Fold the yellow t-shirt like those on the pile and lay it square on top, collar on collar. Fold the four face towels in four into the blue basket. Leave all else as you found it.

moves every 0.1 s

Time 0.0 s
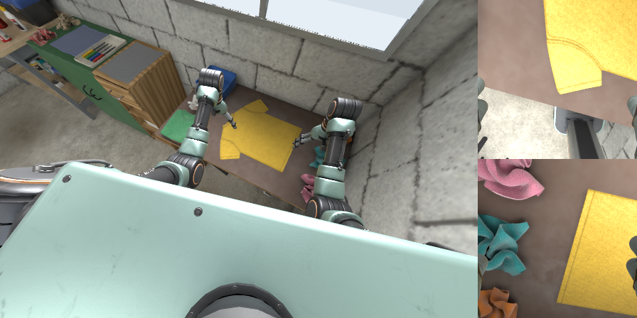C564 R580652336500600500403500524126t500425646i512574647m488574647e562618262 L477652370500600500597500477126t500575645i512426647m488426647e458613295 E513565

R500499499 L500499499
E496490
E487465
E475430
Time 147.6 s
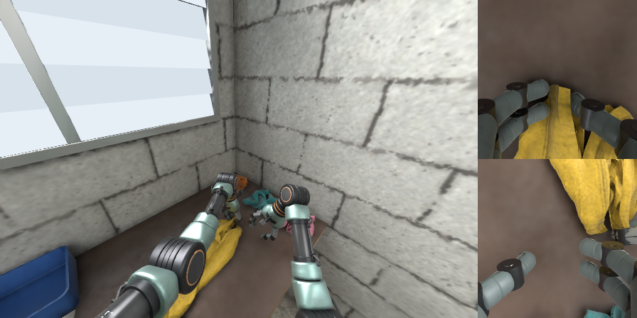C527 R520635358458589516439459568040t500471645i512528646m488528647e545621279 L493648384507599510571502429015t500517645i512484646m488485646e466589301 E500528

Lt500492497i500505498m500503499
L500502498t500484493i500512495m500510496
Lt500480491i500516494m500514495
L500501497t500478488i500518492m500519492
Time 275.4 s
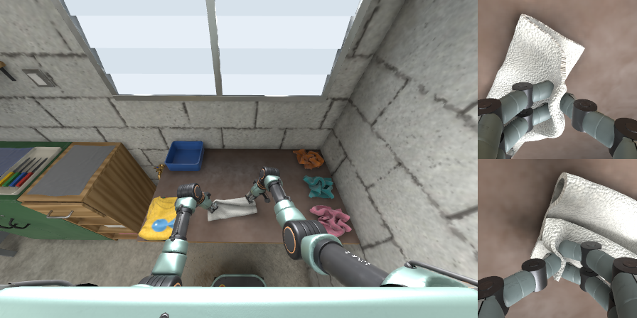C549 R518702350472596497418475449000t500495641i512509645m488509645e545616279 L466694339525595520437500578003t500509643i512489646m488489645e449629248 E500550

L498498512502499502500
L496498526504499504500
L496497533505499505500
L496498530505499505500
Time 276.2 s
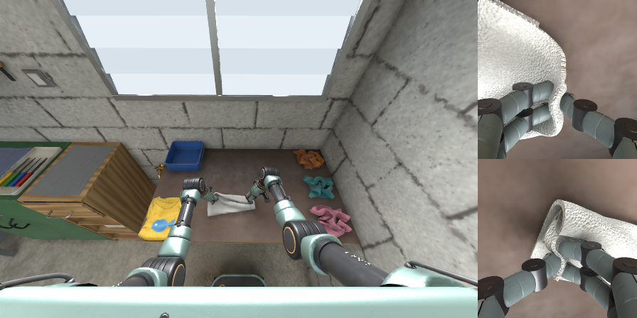C549 R518702350472596497418475449000t500495641i512509645m488509645e545616278 L464698351518595527436490576003t500509643i512490645m488489645e450626257 E500550

L502511492
L504507489500500499500
L504504487500500498500t500475485
L504503487501500497500
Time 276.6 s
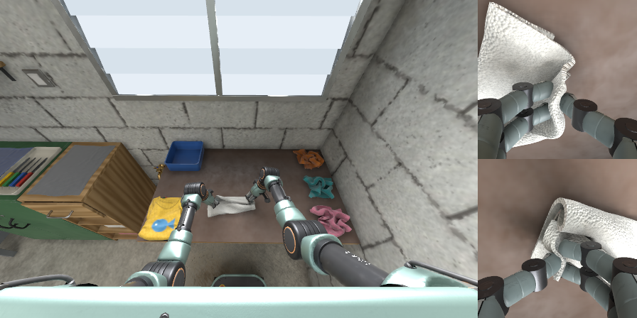C549 R518702350472596497418475449000t500495641i512509645m488509645e545616278 L466702348519594527436491576003t500509643i512490646m488490645e450627255 E500550

L504504486500500497500
L504504486500500497500
L505504487
L504504488500501498500
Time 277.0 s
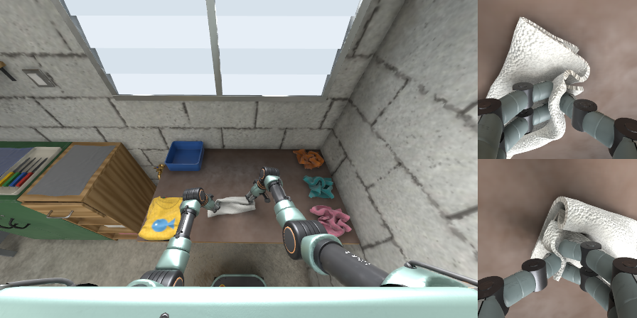C549 R518702350472596497418475449000t500495641i512509645m488509645e545616278 L467704343523594527435494576002t500509643i512490646m488490645e450628250 E500550

L503502492
L501501496500500499500
hold
L500500498
Lt500476485
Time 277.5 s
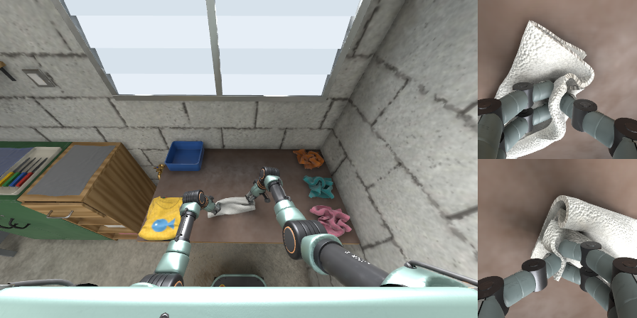C549 R518702350472596497418475449000t500495641i512509645m488509645e545616278 L468705341524593527436495576003t500509643i512490646m488489645e450628249 E500550

L500499498t500483491i500515493m500514493
Lt500500499i500501499m500500499
L500499498t500511502i500491501m500491501
L500498498t500513503i500489501m500490501
L500498498t500514503i500489501m500490501
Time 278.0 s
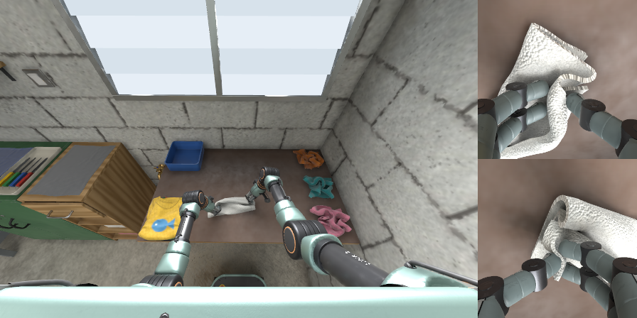C549 R518702350472596497418475449000t500495641i512509645m488509645e545616279 L468704341524593527436495576020t500519645i512482646m488481646e450628248 E500550

Lt500510502i500494501m500494501
Lt500503500i500498500m500498500
Lt500499500m500501500
Li500501500
L500498499t500495499i500503499m500504499
Lt500492497i500506498m500506498
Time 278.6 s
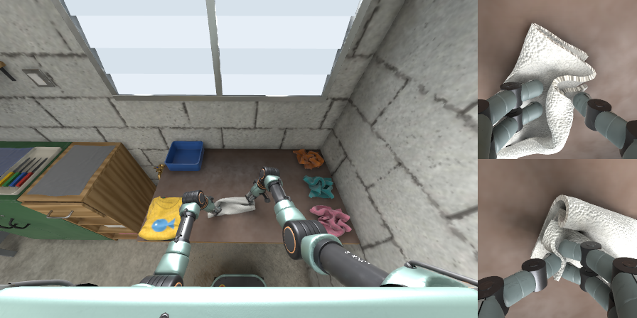C549 R518702350472596497418475449000t500495641i512509645m488509645e545616278 L468704341524593527436495576026t500523646i512479647m488479647e450628248 E500550

Lt500493498i500506499
Lt500497499i500503500m500502500
Lt500500501
Lt500501501
L500494499t500504501i500497501m500497501
